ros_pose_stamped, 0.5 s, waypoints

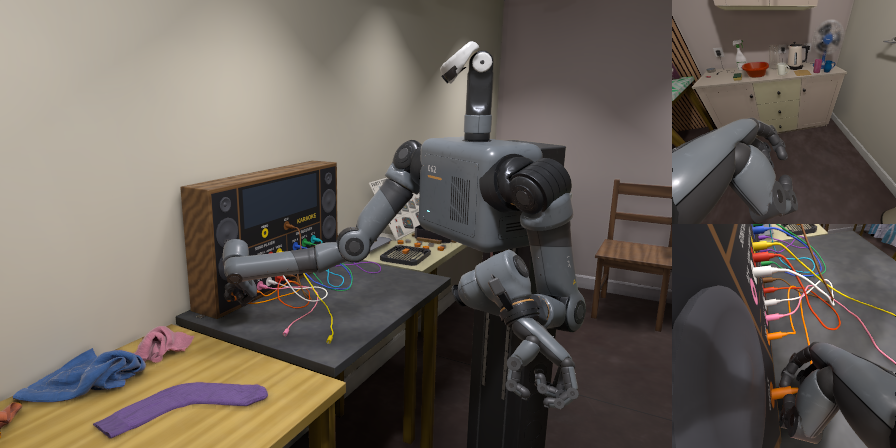R 544 -544 48, 44 -48 -76, -88 -8 -46, 0, tips 12 38 105, 25 56 109, 6 45 64, -14 43 56. L 314 498 212, 50 23 -84, 60 -79 13, 11, tips 18 -27 108, 26 -65 109, 6 -44 75, -13 -40 67. Base. Camera 916 1051 702, -41 -88 -25, -91 42 -1
right_pose: {position: {x: 0.5437, y: -0.5440, z: 0.0485}, orientation: {x: 0.650, y: -0.677, z: 0.346, w: 0.006}}
right_gripper: {position: 0.0000}
right_thumb: {thumb_x: 0.0121, thumb_y: 0.0376, thumb_z: 0.1054}
right_index: {index_x: 0.0248, index_y: 0.0563, index_z: 0.1088}
right_middle: {middle_x: 0.0056, middle_y: 0.0450, middle_z: 0.0635}
right_ring: {ring_x: -0.0135, ring_y: 0.0426, ring_z: 0.0562}
left_pose: {position: {x: 0.3144, y: 0.4984, z: 0.2121}, orientation: {x: -0.902, y: -0.322, z: -0.286, w: 0.027}}
left_gripper: {position: 0.0105}
left_thumb: {thumb_x: 0.0177, thumb_y: -0.0275, thumb_z: 0.1076}
left_index: {index_x: 0.0256, index_y: -0.0648, index_z: 0.1087}
left_middle: {middle_x: 0.0056, middle_y: -0.0442, middle_z: 0.0755}
left_ring: {ring_x: -0.0131, ring_y: -0.0402, ring_z: 0.0669}
base: {forward: 0.0000, left: 0.0000, turn_left: 0.000}

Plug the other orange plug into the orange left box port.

right_pose: {position: {x: 0.5449, y: -0.5452, z: 0.0485}, orientation: {x: 0.650, y: -0.674, z: 0.349, w: 0.005}}
right_gripper: {position: 0.0001}
right_thumb: {thumb_x: 0.0195, thumb_y: 0.0526, thumb_z: 0.0974}
right_index: {index_x: 0.0238, index_y: 0.0383, index_z: 0.0963}
right_middle: {middle_x: 0.0056, middle_y: 0.0442, middle_z: 0.0638}
right_ring: {ring_x: -0.0134, ring_y: 0.0424, ring_z: 0.0564}
left_pose: {position: {x: 0.3156, y: 0.4972, z: 0.2121}, orientation: {x: -0.902, y: -0.322, z: -0.285, w: 0.028}}
left_gripper: {position: 0.0104}
left_thumb: {thumb_x: 0.0177, thumb_y: -0.0276, thumb_z: 0.1080}
left_index: {index_x: 0.0257, index_y: -0.0648, index_z: 0.1087}
left_middle: {middle_x: 0.0056, middle_y: -0.0442, middle_z: 0.0754}
left_ring: {ring_x: -0.0132, ring_y: -0.0403, ring_z: 0.0674}
base: {forward: 0.0001, left: 0.0000, turn_left: 0.000}
